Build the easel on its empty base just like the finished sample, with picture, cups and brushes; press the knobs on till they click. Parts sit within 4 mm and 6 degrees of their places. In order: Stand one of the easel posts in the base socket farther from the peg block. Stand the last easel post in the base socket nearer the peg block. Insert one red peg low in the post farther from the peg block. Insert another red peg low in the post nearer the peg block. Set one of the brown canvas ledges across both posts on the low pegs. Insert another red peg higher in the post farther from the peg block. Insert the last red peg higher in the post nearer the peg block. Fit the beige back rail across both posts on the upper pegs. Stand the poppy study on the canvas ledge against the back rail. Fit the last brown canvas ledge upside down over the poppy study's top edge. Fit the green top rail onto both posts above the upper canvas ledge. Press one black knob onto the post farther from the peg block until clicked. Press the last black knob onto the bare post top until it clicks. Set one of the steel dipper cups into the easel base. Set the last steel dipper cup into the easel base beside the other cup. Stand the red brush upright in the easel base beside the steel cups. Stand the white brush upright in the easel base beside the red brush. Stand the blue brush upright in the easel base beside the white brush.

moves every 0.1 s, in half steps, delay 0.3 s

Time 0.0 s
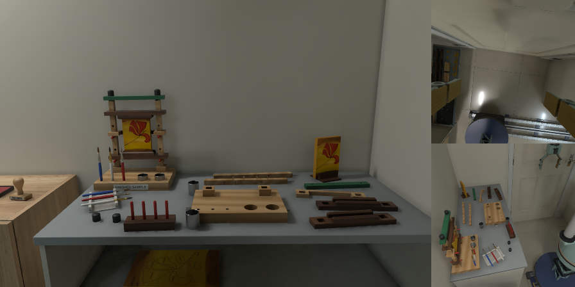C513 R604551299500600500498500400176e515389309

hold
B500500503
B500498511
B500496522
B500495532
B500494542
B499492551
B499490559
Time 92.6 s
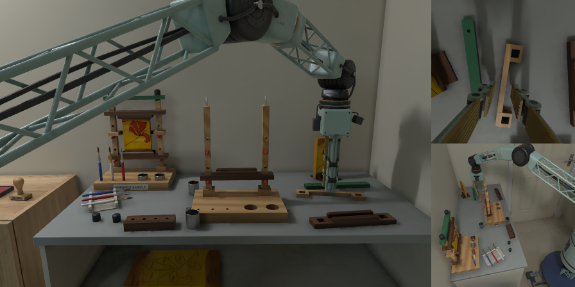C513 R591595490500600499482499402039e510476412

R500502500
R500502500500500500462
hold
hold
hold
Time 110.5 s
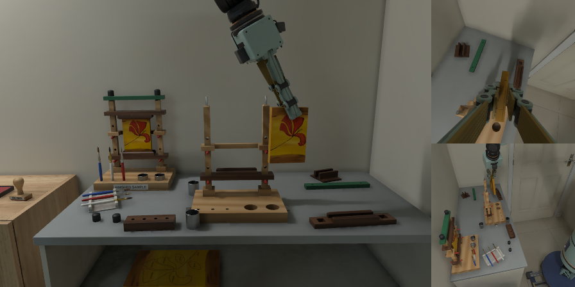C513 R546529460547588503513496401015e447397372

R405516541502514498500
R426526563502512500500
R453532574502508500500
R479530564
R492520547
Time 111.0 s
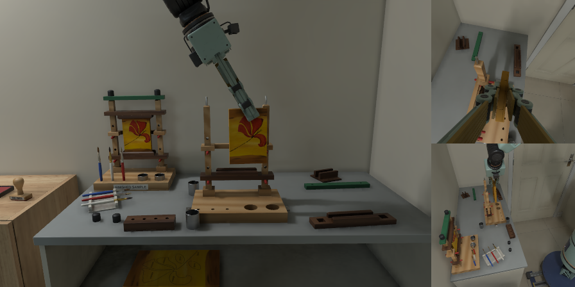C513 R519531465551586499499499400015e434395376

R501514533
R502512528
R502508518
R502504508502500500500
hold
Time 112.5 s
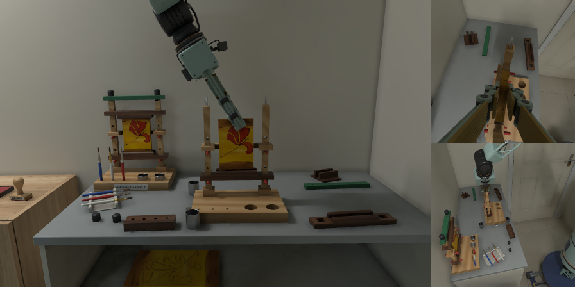C513 R516539478551586499498500400015e436402388

R500510500
R500510500
R500508500
R500506500
R500504500
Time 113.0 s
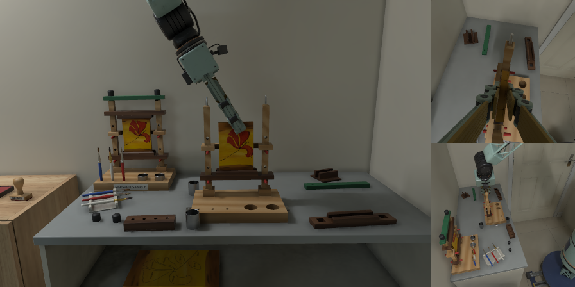C513 R516542479551586499498500400015e436402389

hold
hold
R500500500500500500511
hold
hold
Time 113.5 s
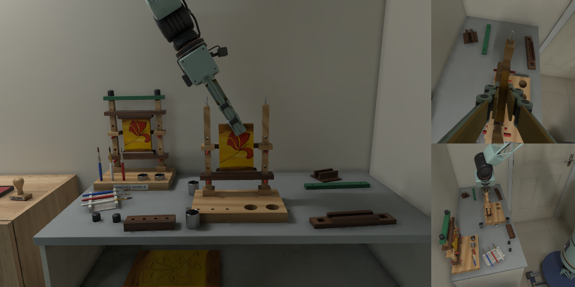C513 R516543478551586499498500400015e437403390

hold
hold
hold
R490486500
R480468500
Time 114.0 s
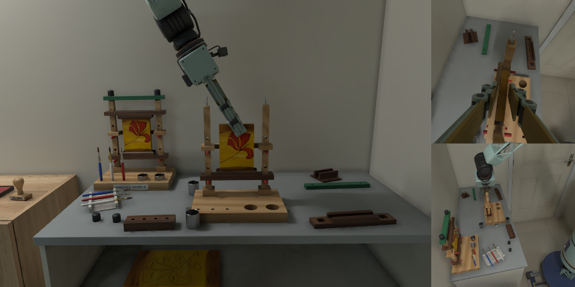C513 R516543479551586499498500400026e437403390

R475452497
R483450489498496498500
R511460467489488494500
R541472444480480492500
R552484440476474491500
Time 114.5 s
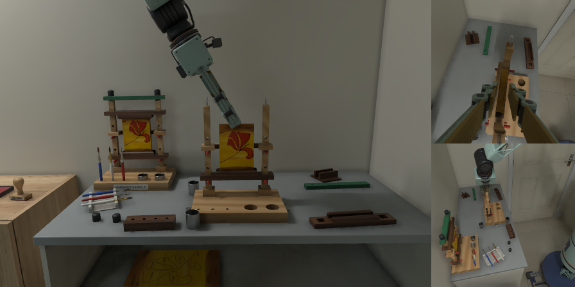C513 R512533477552585499501499400026e432399385

R548488447476474491506
R539494455476474491500
R538500459474474491509
R531506465472474492500
R530508469472476492503
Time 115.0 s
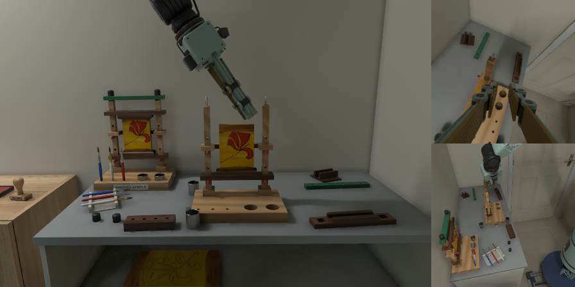C513 R524529463558581496522479405032e434395377

R529510471472476492500
R527512474472476494500
R524514478474476493500
R524516480472476494505
R523518483472476494500
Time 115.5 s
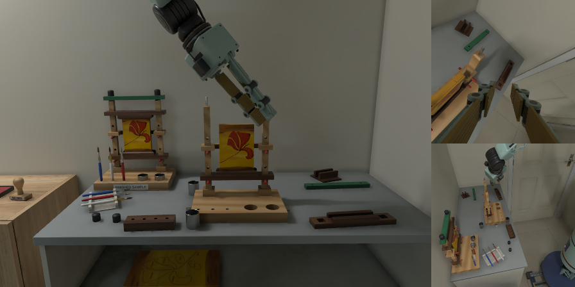C513 R532531455565575491542454422038e436396378

R521520485472476496500
R519520486472476496500
R519520486472476496505
R520522488471476496500
R520522489471478496500
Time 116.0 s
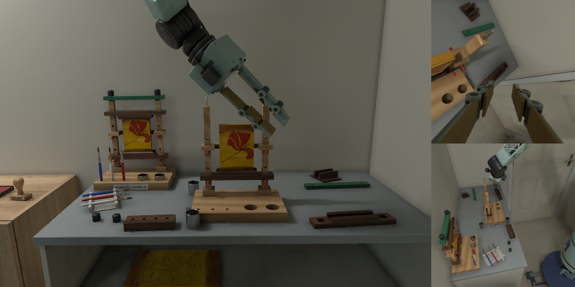C513 R539536450571569488555435449044e439399381

R520524489471478496500
R518524490472478496504
R518524490472476496500
R519524492471476496500
R517526492471478498500
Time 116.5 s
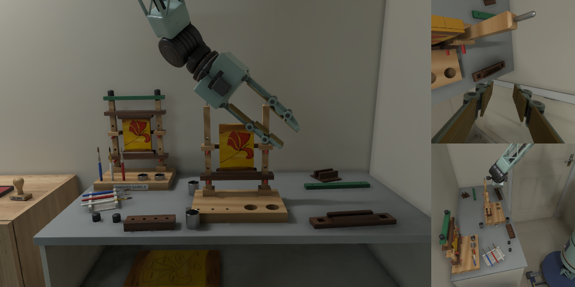C513 R544543447576563486561423482053e443403387

R517526494471478498504
R518526496471478496500
R518528496471478496500
R518528496471478496500
R519528494471478496504
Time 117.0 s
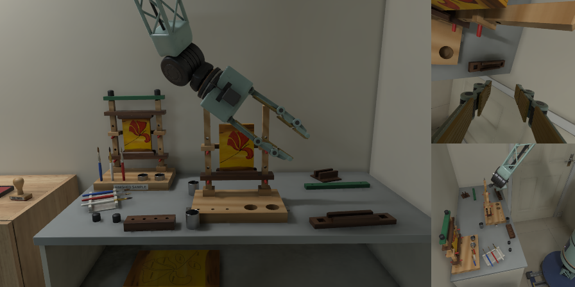C513 R550551445581557487558422522057e447408393

R518530498471478498500
R518528498471478498500
R520528496471478496500
R522530495471478496504
R520530498471478496500
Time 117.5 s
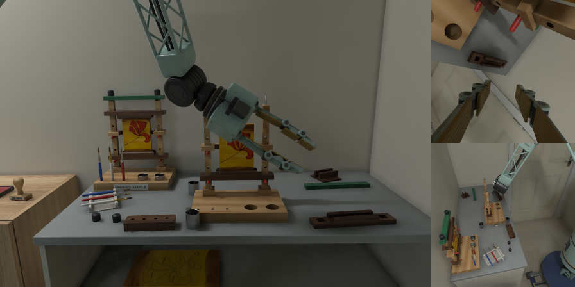C513 R555558444585551489548432555061e453414399

R520530498471478496500
R520530498471478496500
R520530498471478496500
R522530497470478494500
R524532497470478494500
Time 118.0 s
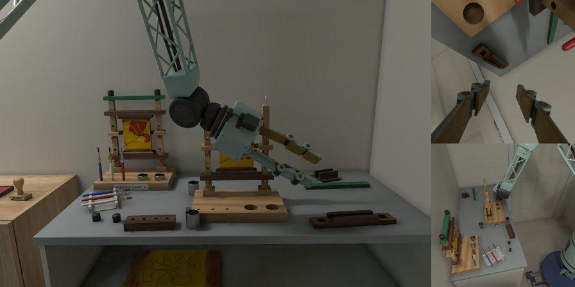C513 R560566443589546493534448578065e459421405

R524534499470478494500
R524532499472478494500
R526532498472478494500
R528534496470478494500
R528534498472478494500
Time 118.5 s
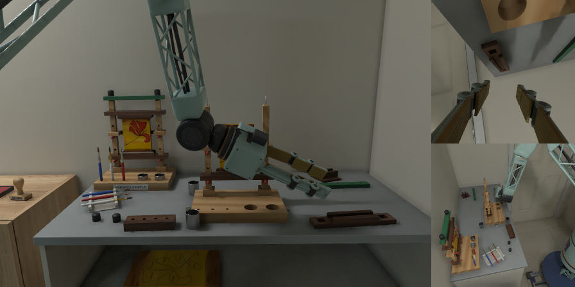C513 R567575443592540499513472595065e467430410

R530532496474480493500
R528526496480486494500
R520520498487490497500
R510510498494494499500
hold
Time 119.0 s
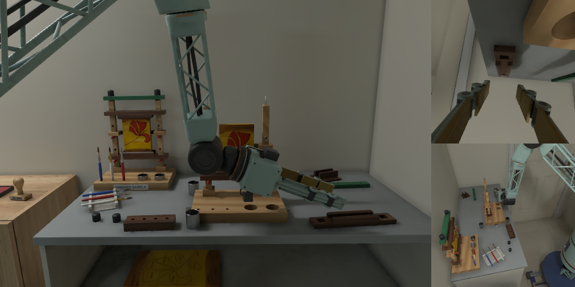C513 R575584442593535506494497600065e478440412

hold
hold
R500516500
R500534500500502498500
R500544500500502498500
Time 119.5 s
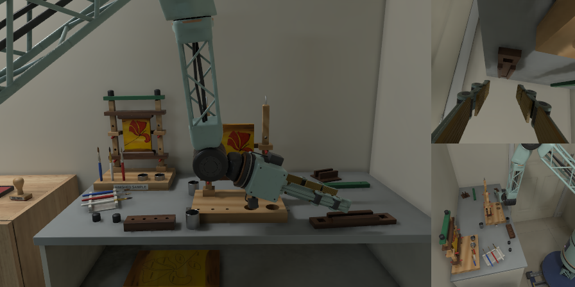C513 R576585442593535508492500600065e480441412

R500540500
R500538498
R500532500
R500518500
hold
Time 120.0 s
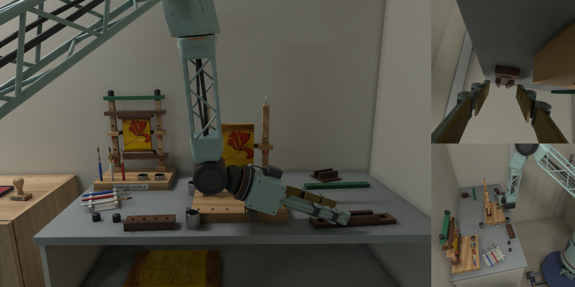C513 R576595442594534507493500600065e483450417

hold
R500500500500500500464
hold
hold
hold
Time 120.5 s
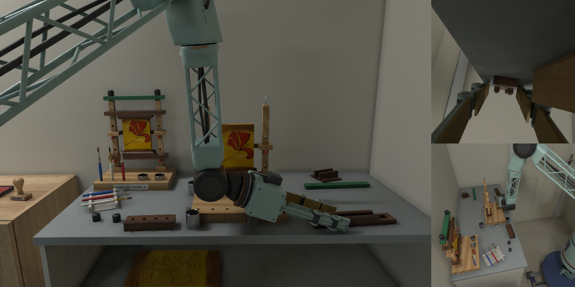C513 R576597442594534507493500600064e484453419

hold
hold
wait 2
R500482500
R498462500502500502500
R495438503506502501500
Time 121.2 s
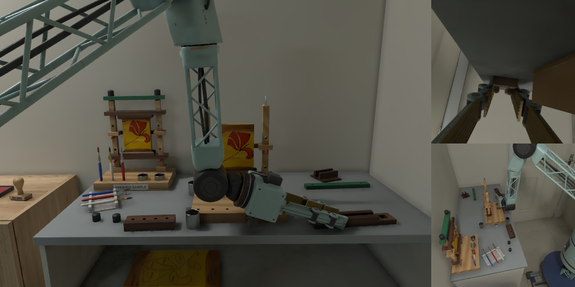C513 R576597442594534507493501600039e484453419

R491424506512502499500
R484414512522504499500
R479410517533506499500
R477414517534508499500
R477420517534508499500
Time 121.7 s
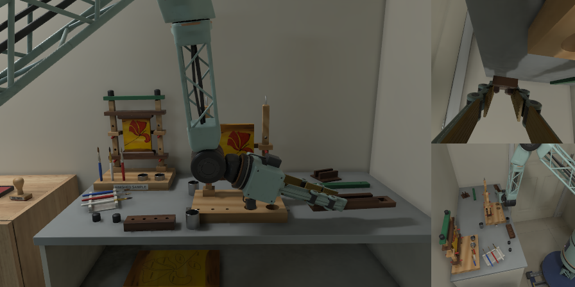C513 R574581443594534509494490599039e477438411

R476424520536506498500
R475426518536506498500
R477432515536508498500
R477436515536508498500
R477436517534506497500
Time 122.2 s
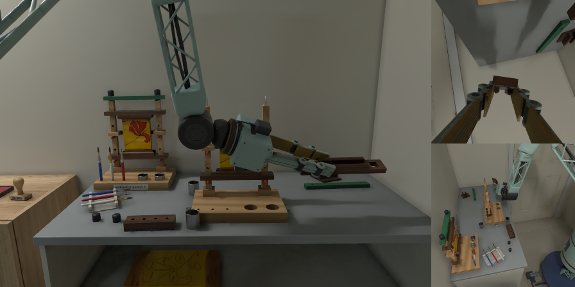C513 R567558448594531514501457590039e465422402

R477438515534506497500
R477442515536506498500
R475444516536506498500
R477446515534506499500
R477450515536506498500
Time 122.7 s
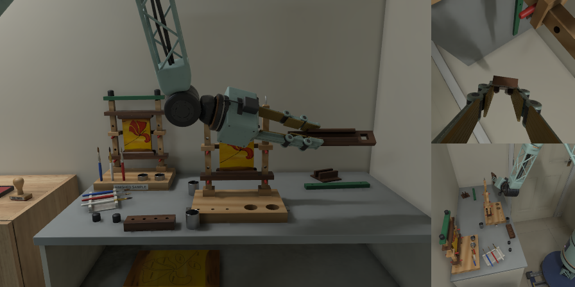C513 R560541452595525517507429570039e455412395

R474452514536506498500
R474452514536506496500
R474452514536506496500
R475456516534504499500
R474458514536504498500
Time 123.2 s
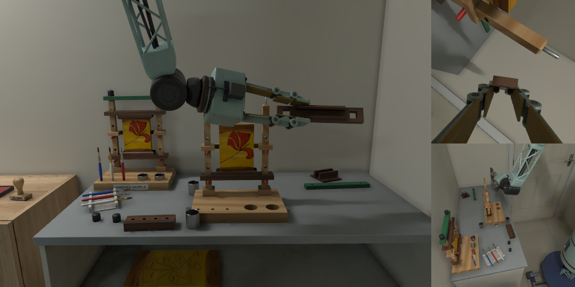C513 R553527456596519519510409541039e447407391

R474460514536506498500
R474462514536506496500
R474464514536504496500
R474466514536504496500
R472468514536504496500
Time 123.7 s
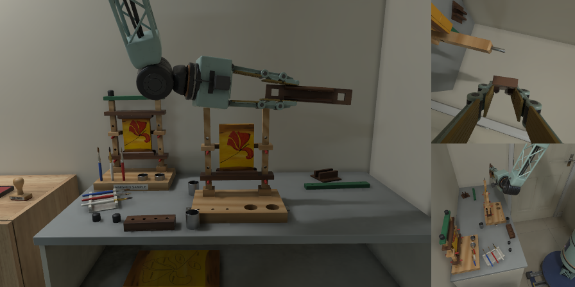C513 R546516460597512519511401507039e439403389

R472470514536504496500
R472470514536504494500
R472472514536504494500
R470476515536502494500
R470478513536502494500
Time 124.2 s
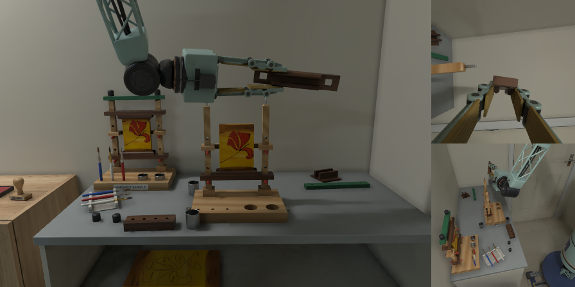C513 R538506464598503518508406468039e434403391

R470480513536502494500
R470482515536502494500
R468482515536502494500
R468486515536502494500
R468488515535502492500
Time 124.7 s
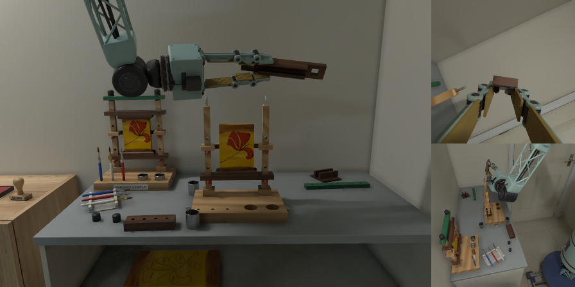C513 R530501467599494516505420440039e429405395

R468492515535502492500
R467494515537502490500
R466496513537502490500
R465502516535500490500
R464508514535500490500
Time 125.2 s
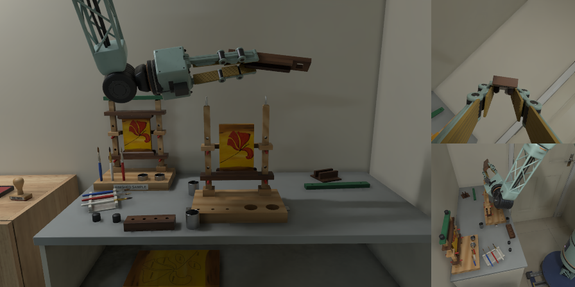C513 R520498472598484510500448414039e424409403

R462512514534500488500
R461520517534500488500
R459532517534500487500
R459550517534498487500
R463568516530498487500
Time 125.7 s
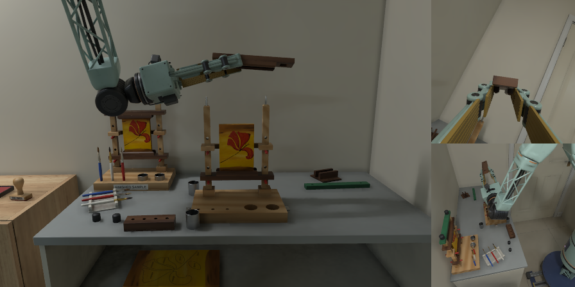C513 R511501475597475504498476403039e420419416

R473572510521500491500
R487566505509500496500
R496550501
R500532500
R502514500
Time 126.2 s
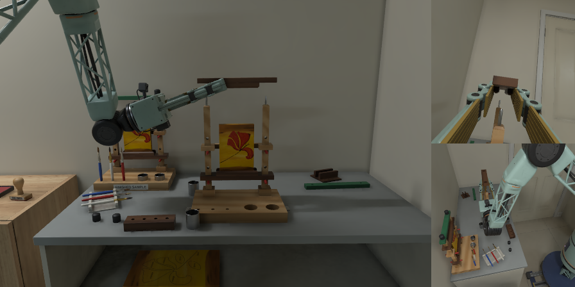C513 R502517478594466498497500400039e417438434

hold
R500500500500500500500
hold
R500502500
R500512500
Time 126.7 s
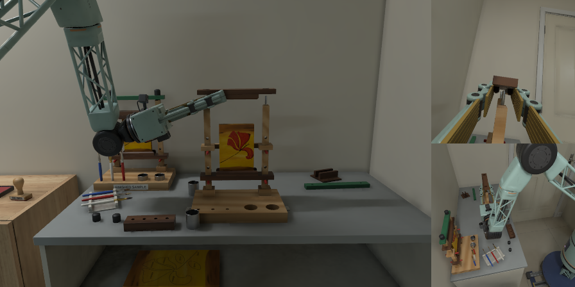C513 R502522478594466498498500400039e417441436

R498526500
R498534500
R500534500
R502526500
R500522500
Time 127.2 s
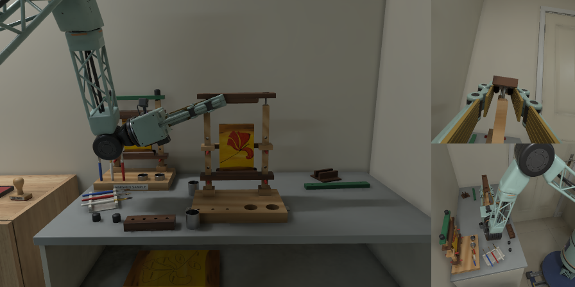C513 R502527478594466499498500400039e417445439

R500526500
R500534500
R500538500
R500540500
R500532500
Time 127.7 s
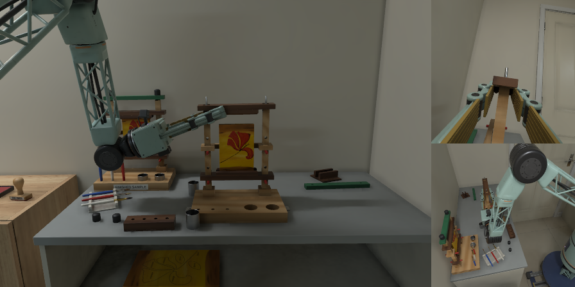C513 R502535478594466498498500400039e418451443

R500522500
R500516500
R500514500
R500508500
hold
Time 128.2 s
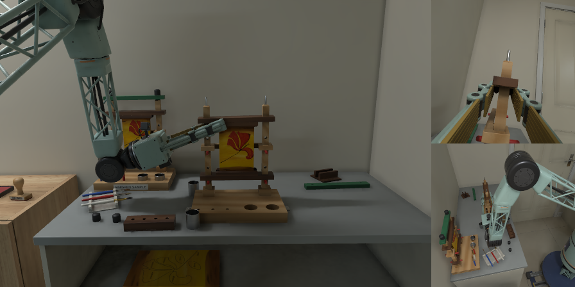C513 R502543478594466498498500400039e419458448

hold
hold
R500502500500500500510
hold
hold
hold
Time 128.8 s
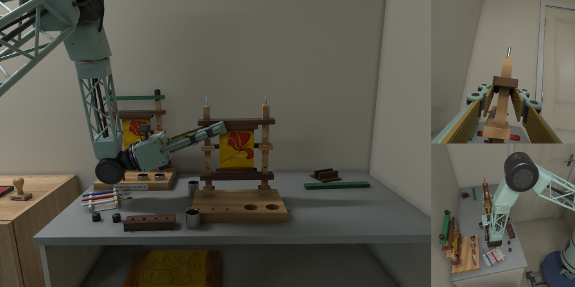C513 R502544478594466498498500400039e419459448

hold
hold
hold
hold
R482496500
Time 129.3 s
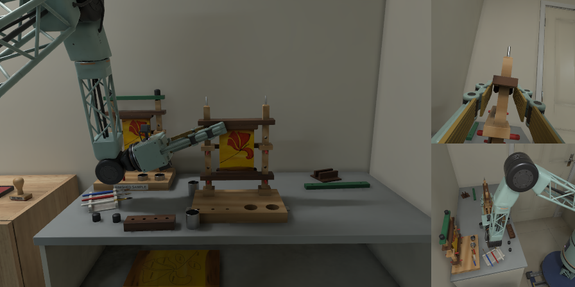C513 R502544478594466498498500400050e419459448

R461492500
R445488502
R441488503
R437486501
R435486502
R435486502
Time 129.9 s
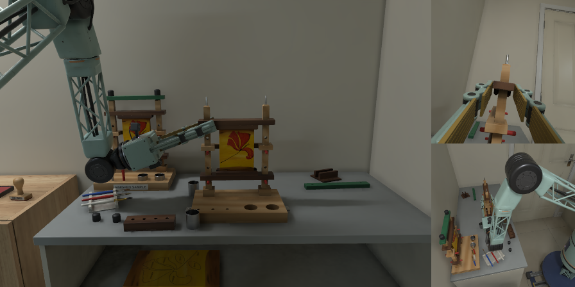C513 R489542479594467499499499400050e410457447

R438484507
R458470532501502504500
R484456557500500508500
R521452569498498519500
R553458574497496525500
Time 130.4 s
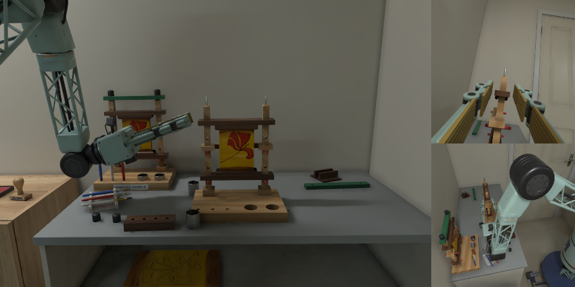C513 R475537482595468499499499400050e397452445

R577466571497494531500
R588480567497492533500
R594488555497490535500
R599498550495488536500
R601504542497488535500
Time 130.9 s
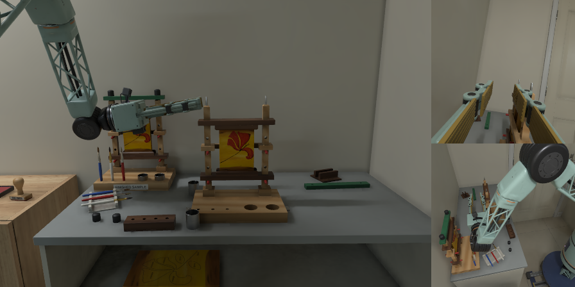C513 R489527500600490498498498400050e404438435

R604512535498490537500
R604518529498492537500
R606522524500492537500
R607530520500492537500
R605532514502492536500
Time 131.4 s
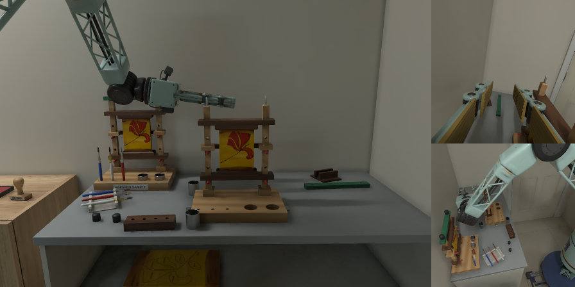C513 R516529512597522501502495400050e421429426

R605536512501492534500
R604538506501494533500
R603544502501494533500
R602548500503494532500
R602550496503496532500
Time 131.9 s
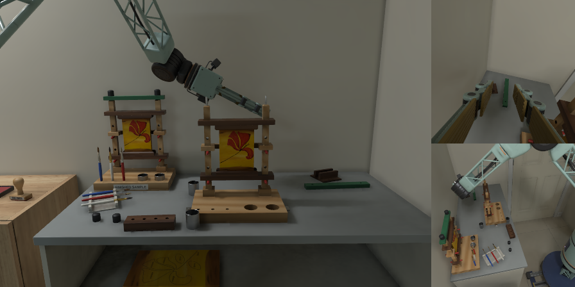C513 R543539516586552502506495400050e440429421

R601552494503498532500
R598556491502498530500
R596560487502498530500
R593562486502500530500
R593564484502500528500
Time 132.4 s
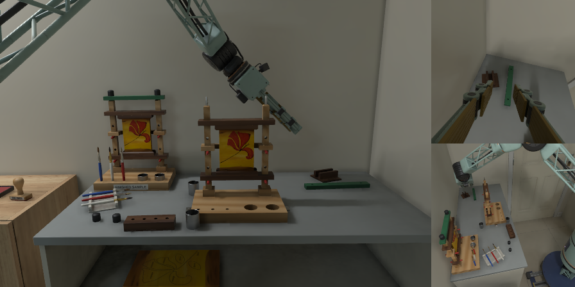C513 R570553515567575502507497400050e463438420

R590570482502500528500
R586572479504502528500
R579572477504502528500
R569572477504502526500
R553560482502502520500
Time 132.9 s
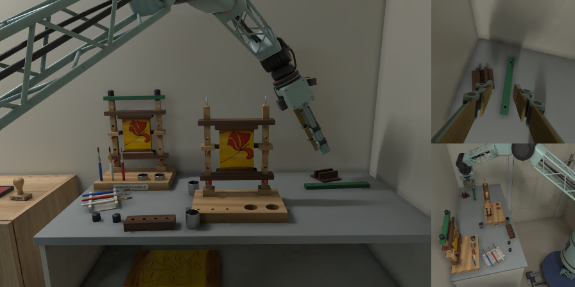C513 R593570512543590501506498400050e489460421

R536544486501502514500
R517522492502500508500
R507508496
R500500500
hold
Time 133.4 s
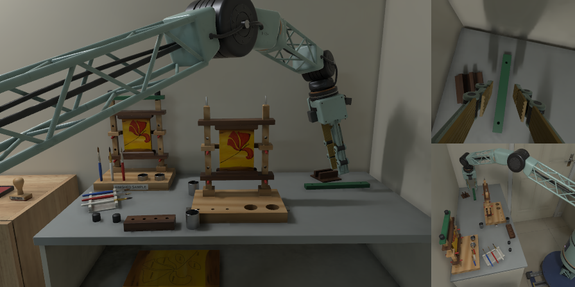C513 R605584507525597501504500400050e505483420

R500502500
R500514500
R500530500
R500542500
R500542500
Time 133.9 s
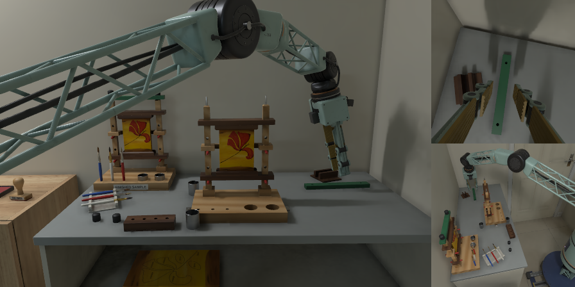C513 R605585507526597501504500400050e505483420

R500538500
R500532500
R500520502
hold
hold
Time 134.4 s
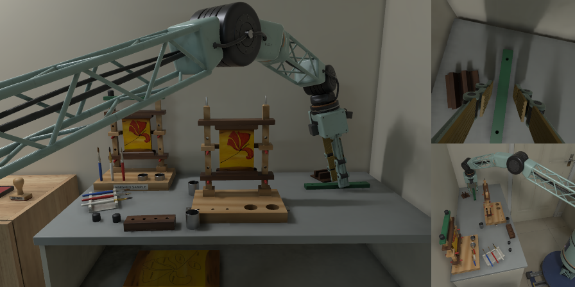C513 R605595507526597501504500400050e506487421

R500500500500500500465
hold
hold
hold
hold
hold
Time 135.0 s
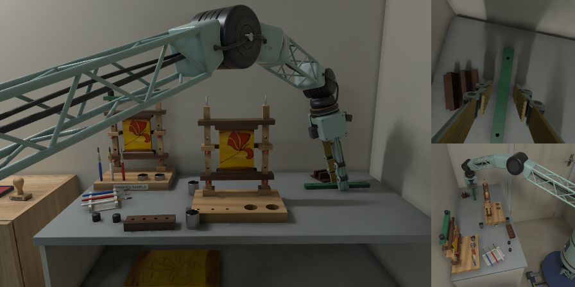C513 R605596508526597501504500400041e506488422

hold
hold
R500482500
R496462499
R478442494
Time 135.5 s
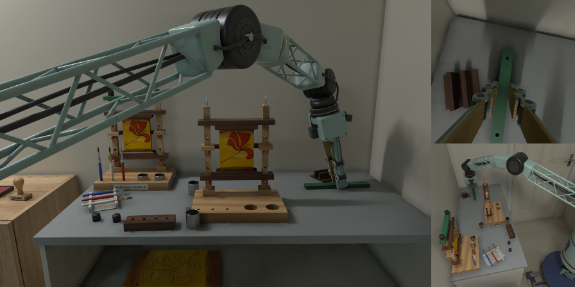C513 R605596508526597501504500400025e506488422

R459434490
R444420488
R438416487
R438418487
R438418489497502503500
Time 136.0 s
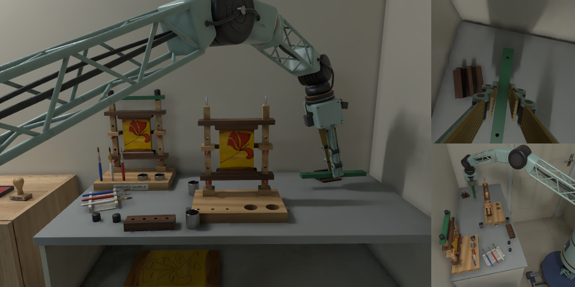C513 R596579506527596502505501400025e499470418

R437416491
R435418492
R434420490499502504500
R434420490
R434420490497502505500
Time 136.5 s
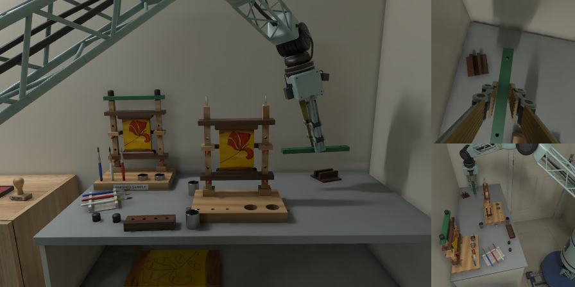C513 R580559503528596502504501400025e486446412

R432422490
R432424488
R432424488498504502500
R430426487
R425428486
